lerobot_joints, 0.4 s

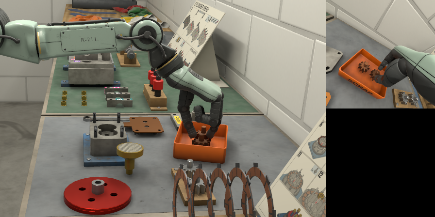R joints -25 23 73 -10 -56 15, 701 270 56, 7 1 -100, 98 20 7, 10, tips 19 36 149, 21 76 150, 8 53 84, -14 48 77. Torso joints 771. Camera 911 -761 452, -27 91 -31, 95 30 5
{"j1.pos": -24.5, "j2.pos": 23.1, "j3.pos": 73.2, "j4.pos": -10.1, "j5.pos": -56.4, "j6.pos": 15.2, "grip.pos": 9, "thumb_x.pos": 19.3, "thumb_y.pos": 35.6, "thumb_z.pos": 148.5, "index_x.pos": 21.0, "index_y.pos": 76.5, "index_z.pos": 150.2, "middle_x.pos": 8.3, "middle_y.pos": 52.9, "middle_z.pos": 83.8, "ring_x.pos": -13.5, "ring_y.pos": 48.2, "ring_z.pos": 77.1, "t1.pos": 771.0}

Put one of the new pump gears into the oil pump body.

{"j1.pos": -17.9, "j2.pos": 21.2, "j3.pos": 81.2, "j4.pos": -1.4, "j5.pos": -61.6, "j6.pos": 2.5, "grip.pos": 9, "thumb_x.pos": 19.4, "thumb_y.pos": 34.9, "thumb_z.pos": 148.6, "index_x.pos": 21.0, "index_y.pos": 76.2, "index_z.pos": 150.2, "middle_x.pos": 7.8, "middle_y.pos": 52.7, "middle_z.pos": 88.0, "ring_x.pos": -13.5, "ring_y.pos": 48.1, "ring_z.pos": 79.9, "t1.pos": 770.9}
